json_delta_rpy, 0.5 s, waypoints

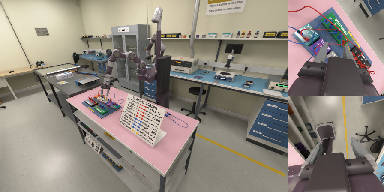R 310 -273 312, 0 0 -100, 0 -100 0, 94. L 238 642 150, -23 54 -81, 79 59 16, 51. Base. Camera -902 1269 773, 58 -67 -47, -77 -64 -3

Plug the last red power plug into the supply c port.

{"right": {"position": {"x": 0.0, "y": -0.2, "z": -0.1}, "rotation": {"roll": 0.1, "pitch": 0.0, "yaw": 0.0}}, "left": {"position": {"x": -73.5, "y": -12.8, "z": 7.2}, "rotation": {"roll": 7.8, "pitch": -16.4, "yaw": 41.9}}, "base": {"forward": 0.1, "left": 0.0, "turn_left": 0.0}}
